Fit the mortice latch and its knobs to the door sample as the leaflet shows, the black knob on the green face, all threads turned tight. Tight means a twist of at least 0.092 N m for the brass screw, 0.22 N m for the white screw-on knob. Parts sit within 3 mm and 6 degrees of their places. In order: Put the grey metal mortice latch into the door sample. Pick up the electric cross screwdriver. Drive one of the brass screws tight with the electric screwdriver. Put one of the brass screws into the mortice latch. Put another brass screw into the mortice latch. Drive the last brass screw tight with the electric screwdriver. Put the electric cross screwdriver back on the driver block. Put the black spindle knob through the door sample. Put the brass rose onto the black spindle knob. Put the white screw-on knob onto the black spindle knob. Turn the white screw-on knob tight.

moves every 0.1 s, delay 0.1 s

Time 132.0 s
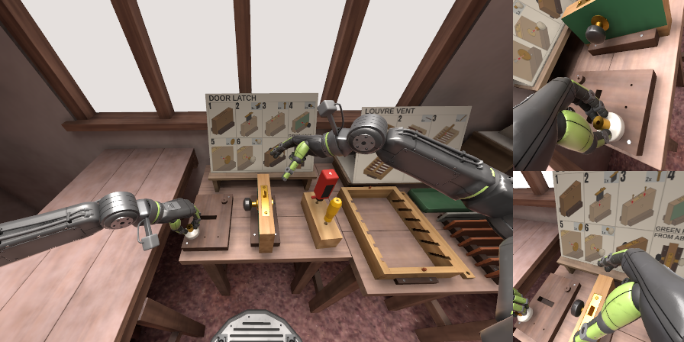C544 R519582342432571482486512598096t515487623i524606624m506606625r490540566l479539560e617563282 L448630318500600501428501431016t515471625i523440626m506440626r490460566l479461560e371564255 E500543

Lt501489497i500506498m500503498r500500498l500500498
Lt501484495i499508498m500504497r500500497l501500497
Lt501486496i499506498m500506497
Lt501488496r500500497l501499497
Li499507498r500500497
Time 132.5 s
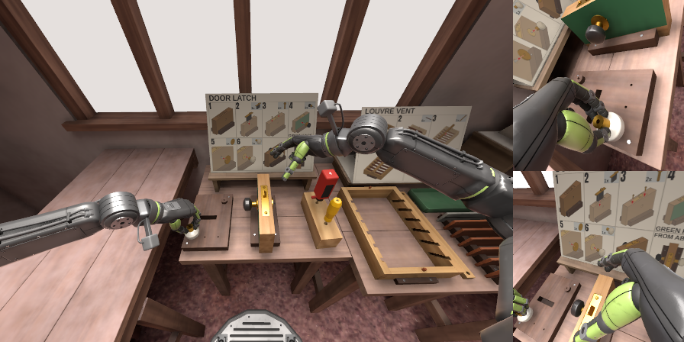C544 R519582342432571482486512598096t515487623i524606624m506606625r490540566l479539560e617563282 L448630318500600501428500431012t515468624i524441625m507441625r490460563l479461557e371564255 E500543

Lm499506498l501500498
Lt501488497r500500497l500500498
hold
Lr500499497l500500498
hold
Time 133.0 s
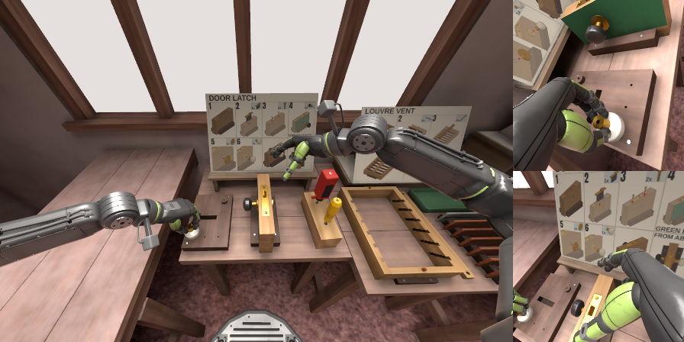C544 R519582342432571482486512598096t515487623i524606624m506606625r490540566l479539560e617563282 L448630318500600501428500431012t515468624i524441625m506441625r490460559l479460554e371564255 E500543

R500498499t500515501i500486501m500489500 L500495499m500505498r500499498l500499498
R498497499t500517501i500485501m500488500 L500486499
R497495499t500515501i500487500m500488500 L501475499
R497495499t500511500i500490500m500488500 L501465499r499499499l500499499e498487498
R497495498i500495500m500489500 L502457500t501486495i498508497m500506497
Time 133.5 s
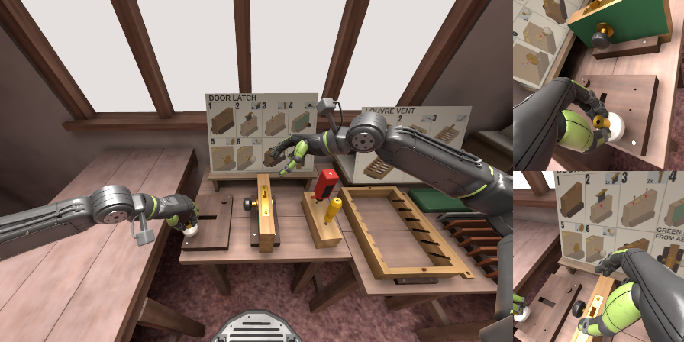C544 R518581342432571482486512598073t515504624i524590625m506594625r490540566l479539560e616563283 L448622317500600501428501431012t515468624i524441625m506441625r491459557l478459552e371562254 E500543

R497496498i500495500m500495500 L504452501500500499500t501484495m500507497
R498496499t500501500i500499500 L512453503500500495500t501483495i498509497r500499499
Rt500506500i500497500m500498500r500500499l500500499 L524458509500500490500
R500499499t500501500i500499500r500500499 L534468514500500486500
Rt500505500i500497500m500497500 L541478518500500483500
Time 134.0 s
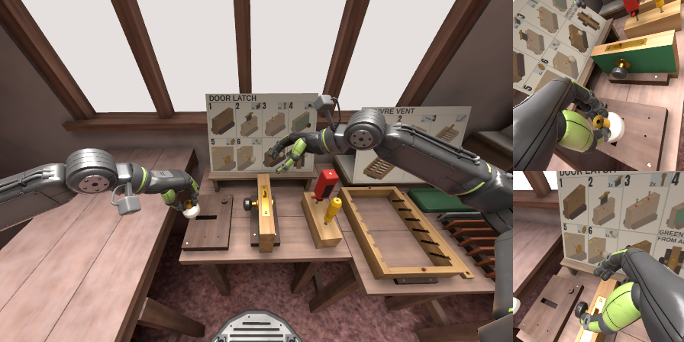C544 R517580342432571482486512598058t515511624i524584625m506586625r490540566l479539560e615562284 L456599321511599501428508431011t515468624i523441626m507441625r490458556l478458551e372557257 E500543

Rt500498500i500501500m500499500r500500501 L544484518501500482500
Rr500500501l500500501 L545486518501500481500e513506527
Ri500501500 L545487518501500481500
L545487518501500481500
Rt500499500 L544487517501500482500
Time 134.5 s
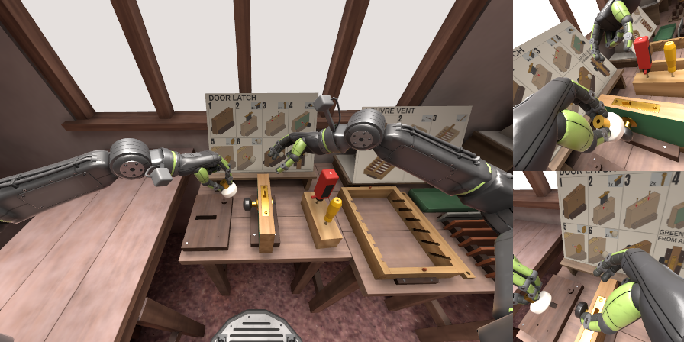C544 R517580341432571482486512598058t515511624i524584625m506584625r490540566l478539560e615562284 L482590331544590501435533431011t515468624i523441626m507441625r490457556l478458551e379560272 E500543

L542488517501500482500
L536490514501499485500
L524493509501499489500
L514495505501500493500
L506497502501500497500
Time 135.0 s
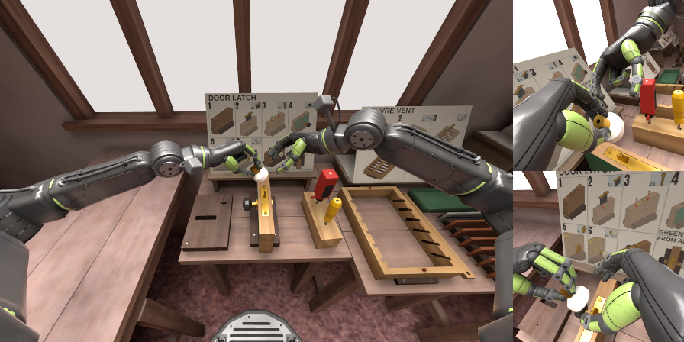C544 R517580341432571482486512598058t515510624i524584625m506584625r490540566l478539560e615562284 L501584339566575502446549432011t515468624i523441626m507441625r490457556l478458551e389568284 E500543

L502498500
hold
hold
R496506500500499503500
R491512500500498505500
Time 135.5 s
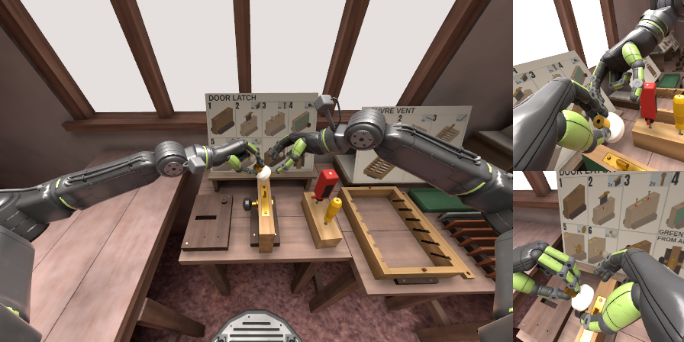C544 R516580341432571482486512598058t515510624i524584625m506584625r490540566l478539560e615562284 L502584339567574502447550432011t515468624i523441626m507441625r490457556l478458551e390569286 E500543

R488514498500499504500
R487514497501499503500
R487512496
R489509496
R494504497
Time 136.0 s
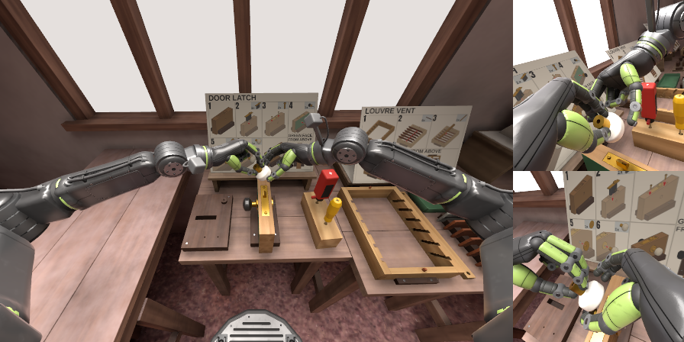C544 R510588341428567480483511598058t515510624i524584625m506584625r490540566l478539560e613568285 L502584339567574502447550432011t515468624i523441626m507441625r490457556l478458551e390569286 E500543

hold
hold
Rt500505500i500495500m500495500 Li498510496
hold
Ri500495500m500495500
Rt500504500i500495500m500495500
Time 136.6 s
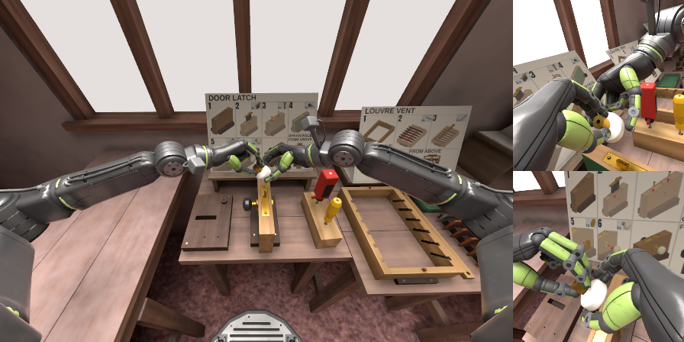C544 R509589341428567481483511598050t515514624i524580625m506580625r490540566l478539560e612568286 L502584339567574502447550432011t515468625i523441625m507441625r490457556l478458551e390569286 E500543

Rt500504500i500495500m500495500
Rt500504500i500495500m500495500
Rt500504500i500495500m500495500
Rt500501500i500499500m500499500
Rt500508499i499497500m500497499r500500498l501500499
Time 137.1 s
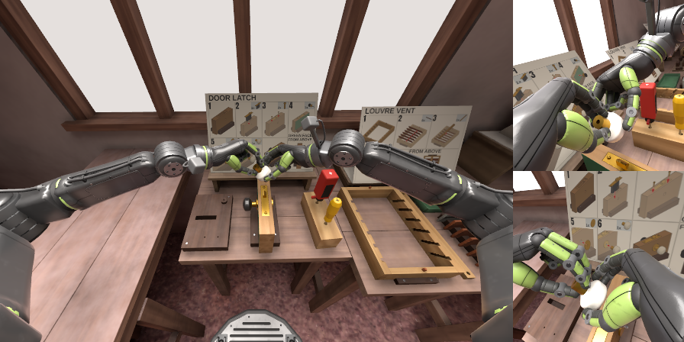C544 R509589341428567481483511598042t515517625i524574626m506574626r490540566l478539560e612568286 L502584339567574502447550432011t515468625i523441625m507442625r490457556l478458551e390569286 E500543

Rt501516497i499494499m500493498r500500497l501500497
Rt501521496i499491498m500491497
Rt501519496i499491498m500491497r500500497l501500497
Rt501520496i499489498m500488497r500500497l501501497
hold
Rr500500497l500500498
Rt502521495r500500497l500500498 Lt501487496i499507498m499505498
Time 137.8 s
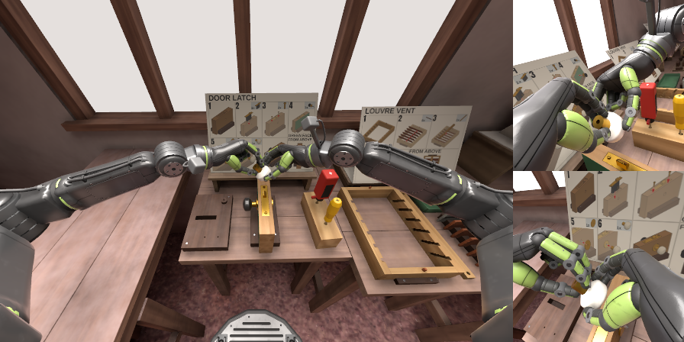C544 R509589341428567481483511598039t515519624i524573625m506573625r490540561l479540555e612568286 L502584339567574502447550432011t515468625i523441625m507442625r490457556l478458551e390569286 E500543

R499498497 Lt500496499i500503499m500502499
Rr500501497l500501498 L499498499t500501500i500499500m500499500
R499498497 L493492499t500503500i500497500m501497500
L487487498499499500500t500500499i500499500m500499500e491489493
Rr500501499l500501499 L483494499495495499500t500501500i500498500m500498500
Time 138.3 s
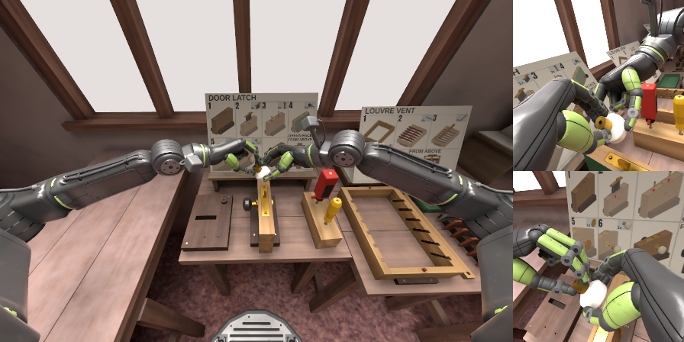C544 R509588340428567481483511598038t516520624i524573625m506574626r490541557l479540552e612568286 L500582339567574502447550432016t515471625i523439625m507440625r490457556l478458551e389568285 E500543

R500499499500500499500 L483506499490492499500t500508500i500491500m500490500r500501502l500501501
R503500499500500493500 L486515499486490500500t500520500i500479500m500478500r500503503l500501503
R506500499500500487500r499501499l500501499 L488519500485489500500t500519500i500480500m500479500r500502506l500501503
R509500499500500484500 L488521501486489500500r500501504l501502506
R509500499500501483500 L488521501486489500500t500505500r500500503l500500503
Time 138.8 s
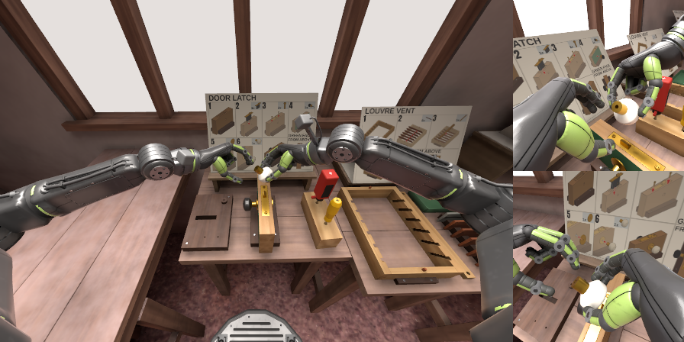C544 R511589340438576480485513598038t516520624i524573625m506574626r490542556l478542551e611566287 L492588340568574498461533414053t515488625i523419626m507419625r490460560l478460554e385567280 E500543

R509500499501501482500e492481510 L489520500486489500500r500500502l500500503
R509501498501500482500 L489520500486489500500r500500502l500500502
R509501499501500482500 L488521500486489500500r500500502
R509502499500500482500 L488521500486490500500r500500502
R508501499500500482500 L489520500486490500500r500500502l501500501
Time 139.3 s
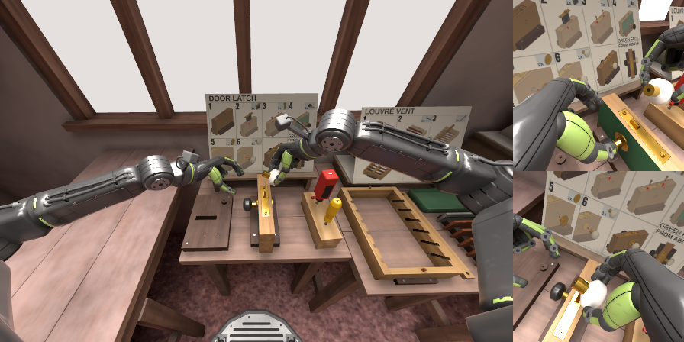C544 R517591340466592482491516598038t516520624i524573625m506574626r490542556l478542551e607557293 L485601340569572492480508402059t515490625i523417625m507416625r490460564l478461558e383571277 E500543

R508501499500500483500 L489521500486489500500r500500502
R509502498500500483500 L490522500486489501500e501502501
R509503498501500483500 L493523499486490501500e502502503
R510508499501500484500 L504524498490493500500
R512515499500500486500e491494505 L514525496495496500500
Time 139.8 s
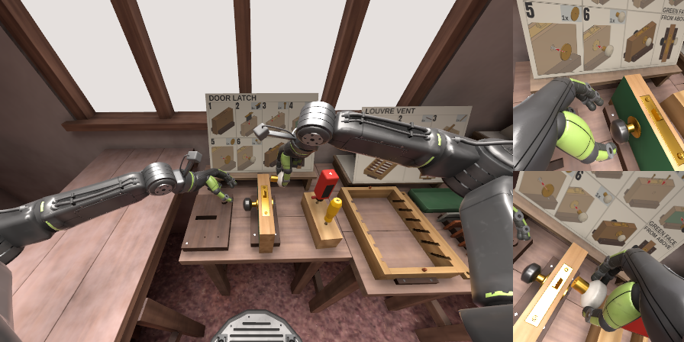C544 R523593339498598482497518598038t516520624i524573625m506574626r490542556l478542551e599550298 L481613340571569487500482402059t515490625i523417625m507416625r490460566l479461559e384572276 E500543

R514526499500500492500t500520495r500501500 L517521496498498501500
R513536498 L515514496
R510541497500500500500 L509506497
R506539498
R502533499
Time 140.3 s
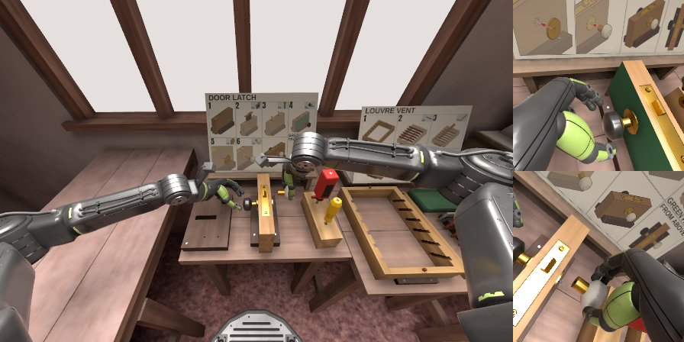C544 R529611339508598482499518598038t516520624i524573625m506574626r490543556l478542551e599555298 L487621339571569486502478402059t515490625i523417625m507416625r490460566l479461559e388578280 E500543

R500528499
R500520499
R501513498500499500500e499504500
R501507498
R500502500
